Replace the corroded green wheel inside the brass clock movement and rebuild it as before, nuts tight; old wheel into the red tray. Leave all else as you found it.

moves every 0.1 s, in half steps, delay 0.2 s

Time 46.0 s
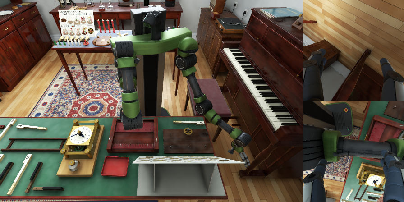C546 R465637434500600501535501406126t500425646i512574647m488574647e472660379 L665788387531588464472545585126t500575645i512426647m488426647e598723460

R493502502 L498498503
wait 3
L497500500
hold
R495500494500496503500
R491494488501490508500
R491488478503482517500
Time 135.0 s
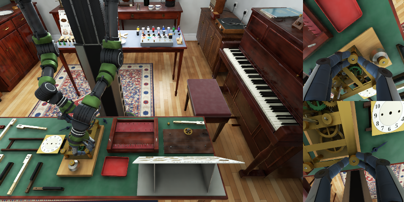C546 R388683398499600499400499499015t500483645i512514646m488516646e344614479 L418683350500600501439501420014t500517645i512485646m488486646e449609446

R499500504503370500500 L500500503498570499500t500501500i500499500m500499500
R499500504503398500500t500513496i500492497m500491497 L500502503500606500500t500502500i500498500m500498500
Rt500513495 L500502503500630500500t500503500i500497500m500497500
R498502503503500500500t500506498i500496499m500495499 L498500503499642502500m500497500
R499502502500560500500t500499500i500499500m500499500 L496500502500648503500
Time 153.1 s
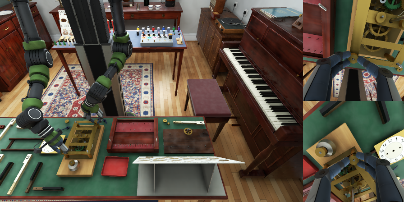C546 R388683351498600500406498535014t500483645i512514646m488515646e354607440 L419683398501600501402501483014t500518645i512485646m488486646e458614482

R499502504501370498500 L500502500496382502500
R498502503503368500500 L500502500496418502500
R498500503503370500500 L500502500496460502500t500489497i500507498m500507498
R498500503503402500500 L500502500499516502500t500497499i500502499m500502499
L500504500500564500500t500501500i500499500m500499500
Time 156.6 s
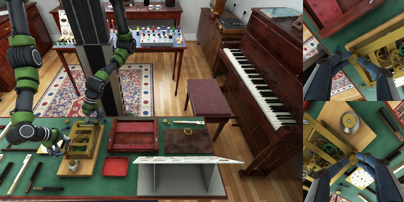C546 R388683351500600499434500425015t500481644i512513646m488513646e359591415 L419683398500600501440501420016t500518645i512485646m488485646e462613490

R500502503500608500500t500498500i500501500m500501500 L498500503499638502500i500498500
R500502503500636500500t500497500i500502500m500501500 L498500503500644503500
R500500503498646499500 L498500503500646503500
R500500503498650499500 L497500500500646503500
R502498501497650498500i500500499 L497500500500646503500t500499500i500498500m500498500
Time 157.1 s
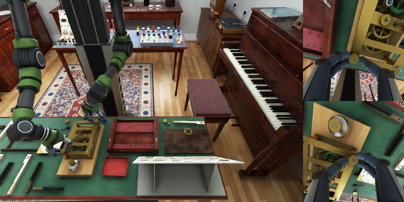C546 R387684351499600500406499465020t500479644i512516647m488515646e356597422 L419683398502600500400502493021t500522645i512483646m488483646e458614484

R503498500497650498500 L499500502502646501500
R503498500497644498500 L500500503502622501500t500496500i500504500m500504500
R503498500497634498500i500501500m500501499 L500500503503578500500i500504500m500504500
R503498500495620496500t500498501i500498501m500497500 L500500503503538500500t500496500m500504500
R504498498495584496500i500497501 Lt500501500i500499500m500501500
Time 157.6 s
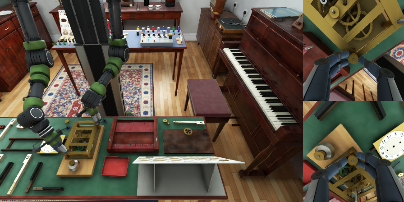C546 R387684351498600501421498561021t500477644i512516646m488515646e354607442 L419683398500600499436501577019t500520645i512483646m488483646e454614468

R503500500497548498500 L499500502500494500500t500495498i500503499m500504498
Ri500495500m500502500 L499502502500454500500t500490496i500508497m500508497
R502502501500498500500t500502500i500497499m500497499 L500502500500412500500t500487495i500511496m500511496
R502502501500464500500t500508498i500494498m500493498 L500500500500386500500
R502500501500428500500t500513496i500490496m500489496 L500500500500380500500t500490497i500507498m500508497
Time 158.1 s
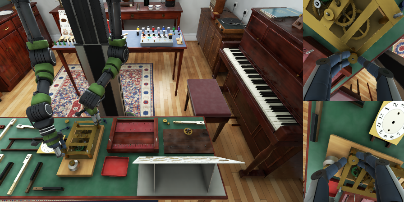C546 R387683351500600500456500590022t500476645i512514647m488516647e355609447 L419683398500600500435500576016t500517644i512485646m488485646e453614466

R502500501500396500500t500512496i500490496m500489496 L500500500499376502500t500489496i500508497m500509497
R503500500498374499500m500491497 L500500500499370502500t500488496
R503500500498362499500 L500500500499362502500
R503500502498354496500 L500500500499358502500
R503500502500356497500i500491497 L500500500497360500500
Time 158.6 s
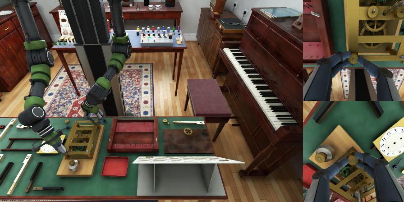C546 R387684351498600501415498552015t500480644i512512646m488512646e354608443 L418683398501600500400501501014t500517644i512486646m488486646e457614479

R503500502501364496500 L501500498497370500500
R503500502501372498500 L501500498496384502500t500491497i500506498m500507498
R502500504501370498500t500510497i500490496m500491497 L501500498496420502500t500497499i500502499m500502499
R504500505501372498500t500508497i500493497m500493497 Lt500501500i500499500m500499500
R502498507501404498500t500503499i500498499m500498499 Lt500502500i500498500m500498500
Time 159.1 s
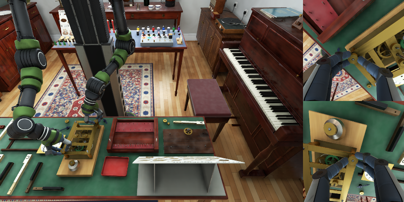C546 R387684351499600499408499462014t500480644i512512646m488512646e355599426 L419683398500600502437502422015t500517645i512486646m488485646e461613489

Rt500499500i500501500m500501500 Lt500503500i500497500m500498500
R501500506t500497500i500501500m500501500 L499502502498498499500i500498500
Rt500496500i500501499m500501499 Lt500501500
Rt500497500i500500499 Lt500499500m500501499
Rt500501500i500499499
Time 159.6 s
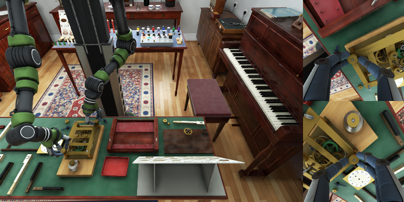C546 R388683351501600500438500421019t500479644i512516647m488515647e359589413 L419683398500600500447500415021t500521645i512482646m488482647e463613490

Rt500504500i500498499
Ri500497499m500499500
R500502500500520500500 L500500503500520500500
R500502500500554500500i500497499 L500500503500554500500
R500502500500588500500i500496499 L499500504500586500500
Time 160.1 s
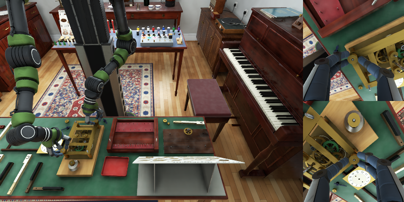C546 R388683351500600500438500421019t500481644i512517647m488516646e360589413 L419683398500600500447500415020t500519645i512482646m488482646e463613490

R502502501500616500500 L498502503500614500500
R502500501500632500500m500498500 L498502503499630502500
R500500503498642499500t500501500 L498502503499640502500
R500500503498648499500 L497498500499644504500
R500500503498650499500 L499498502500646503500t500498499
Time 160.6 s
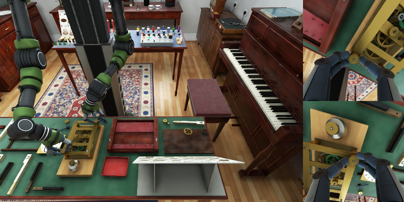C546 R388683351499600500403499476018t500480644i512514646m488516646e356599425 L419683398502600501407502464021t500521645i512482646m488482646e460613487

R502500501498648496500i500499500m500499499 L499500502500644503500
R502500501497640498500t500503499 L500500503502636501500
R502500501497630498500 L500500503502628501500
R501498498496604499500t500502500i500498500m500498500 L500500503502602501500t500502501i500504501m500503501
R501500498496566499500t500505499i500496499m500496499 L500500503502564501500t500503501
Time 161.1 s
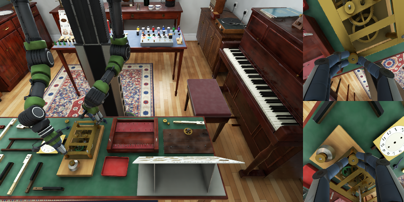C546 R387684351499600502427498568017t500480645i512514646m488515646e354608443 L419683398500600499418501557020t500519644i512482646m488482646e455614473

Rt500508497i500493497m500493498 Lm500504500
R501500498497510500500t500505499i500495498m500496499 Lt500499500i500501499m500501499
R502500501497482500500m500495499 L499502502501482498500t500495499i500504498m500503499
R502500501500446500500t500503499 L499502502501446498500t500491497i500507496m500506497
R502500501500412500500t500504498i500494498 L499502502500412500500t500491497i500508497
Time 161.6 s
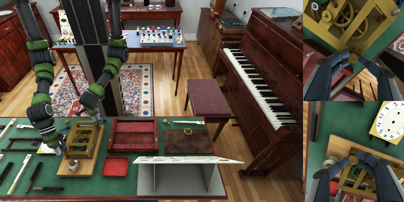C546 R387683351500600500456499590016t500481644i512514646m488515646e355609447 L419683398499600500444500583020t500521645i512483647m488484647e453614466

R502500501500384500500t500505498m500495498 L499502502500386500500m500508497
R502500501498366499500t500507498i500493498 L499500502500370500500m500507498
R502500501498356496500 L500500500499360502500
R503500502498352496500 L500500500499356502500
R503500502500352497500 L500500500499356502500
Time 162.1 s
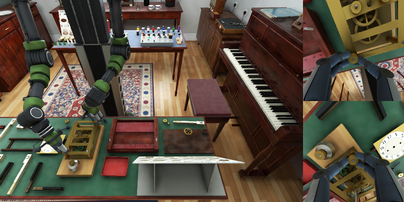C546 R387683351498600501410498544015t500481644i512513646m488513646e354607442 L419683398501600500405501531017t500519644i512485646m488485646e456614474

R503500502501354498500m500495499 L500500500497358500500
R502500504501362498500 L500500500497364500500
R502500504501370498500t500508498 L500500500497372500500
R501500506501396498500i500493497 L500500500496400502500
R502500504503436500500 L500500500496438502500
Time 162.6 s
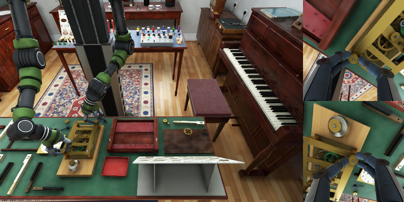C546 R387683351499600499414499449015t500481644i512513646m488513646e356597423 L419683398501600501421502439017t500519644i512486646m488485646e460613488

R502500504503490500500t500504499i500496499m500497499 L500500500497490500500t500496499i500503499m500503499
R500500503503544500500t500499500i500499500m500499500 L499500502498544499500t500501500i500501500m500501500
R500502503500586500500t500498500i500501500m500501500 L499500502498584499500t500502500i500499500m500499500
R500502503500616500500t500496500i500502500m500502500 L499502502500614500500t500502500i500498500m500498500
R500502503498634499500 L497502500499632502500
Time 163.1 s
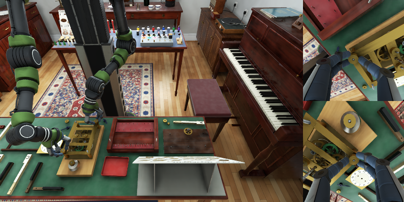C546 R388683351500600500428500431017t500481645i512515647m488515647e359590414 L419683398501600500436501424018t500520645i512485646m488485646e462613490

R502500501498646499500 L496500502500640503500
R502498501500650497500t500500499 L497498500499644504500
R503498500498650496500t500502500i500501500m500501500 L497500500500646503500
R503498500497648498500i500504500m500504500 L499500502500644503500t500499500i500499500m500499500
R501498498497640498500t500501501 L499500502502638501500t500498500
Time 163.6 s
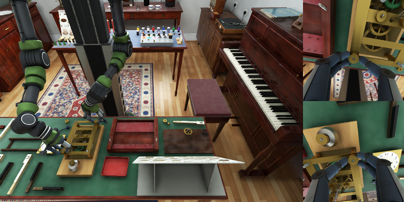C546 R387684351498600501401498516021t500478644i512516647m488517647e354603433 L419683399501600500400501503022t500522645i512483646m488483646e458614482

R501498498496630499500 L500500503502628501500i500498500m500498500
R501498498495602496500t500498501i500494500m500494500 L500500503503602500500t500497501i500504500m500504500
R503498500495564496500i500494500m500494500 L500500503503564500500t500497501
Rt500498500 Lt500496500
Ri500494500m500499500 Lt500499500i500499500m500502500
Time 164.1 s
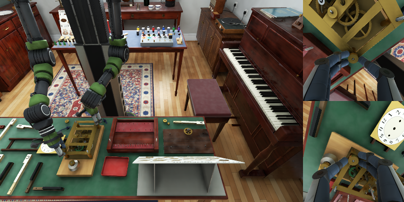C546 R387683351499600501449499586023t500478646i512518647m488518647e354609446 L419683399500600499438500578020t500520645i512482647m488483646e454614468

R502502501499482502500t500504499i500497499m500496499 L499502502500482500500t500497499i500503499m500502499
R503502502500446503500t500508498i500495498m500494498 L499502502500446500500t500493498i500507498m500505498
R503502502502412501500t500511497i500492496m500491497 L499502502500412500500
R502500501500384500500 L500502500500386500500i500507498m500506498
R502500501500366497500t500506498i500495498m500495498 L500502500500370500500t500493498
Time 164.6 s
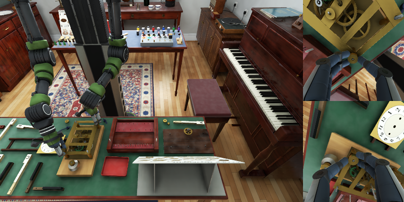C546 R387683351499600500443499582017t500480645i512514647m488514647e354609447 L419683398500600500432500574016t500518645i512484647m488485646e453614467

R502500501500356497500 L500502500499360502500t500492497i500507498m500506498
R503500502500352497500 L500502500499356502500t500491497m500507498
R503500502500352497500m500496499 L500502500499354502500t500490496i500507497
R503500502500354497500 L500500500497356500500
R502498504502362497500 L502502501497364500500
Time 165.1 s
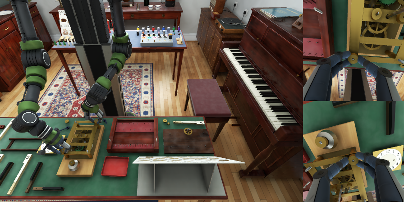C546 R387684351498600500400498504015t500481645i512513646m488513646e354604435 L418683398501600501400501492015t500518645i512485647m488486646e457614480

R502498504501370498500 L502502501497374500500
R502498504501398498500 L500500500496400502500
R502500504501436498500 L500500500496438502500
R502500504503490500500t500503499i500497499m500498499 L502500501497490500500t500495499i500503499m500503499
R502500504502544501500t500499500i500499500m500499500 L500502503498544499500t500501500i500501500m500501500
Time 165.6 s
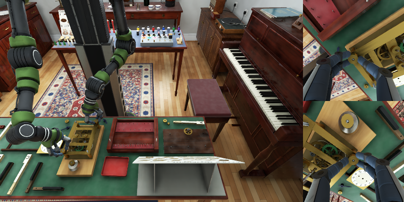C546 R388683351500600499432499426015t500481644i512514646m488513647e359592416 L419683398500600501441501419015t500518645i512485646m488486646e462613490

R502500501500586500500t500498500i500501500m500501500 L500502503498584499500t500502500i500499500m500499500
R500500503500616500500t500496500i500502500m500502500 L499502502498614499500t500503500i500497500m500497500
R500500503498634499500 L499500502499632502500t500502500i500496500m500496500
R500500503500644497500 L497500500500640503500i500497500
R502500501500648497500t500501500i500501499 L497500500499644504500
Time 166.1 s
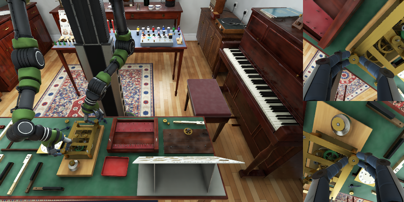C546 R388683351499600500410499457021t500478645i512516647m488516647e357596421 L419683398502600500415502447021t500522646i512483646m488484647e461613489

R503498500498650496500t500502500i500504499m500504499 L497500500500646503500
R503500500497648498500t500502501i500504500m500504500 L499500502500644503500t500499500i500499500m500498500
R501498498497640498500 L499500502502636501500i500498500m500498500
R501498498496630499500m500502500 L499500502502628501500m500498500
R501498498497604498500t500498500i500496500m500495500 L499500502502602501500t500495500i500504500m500505500
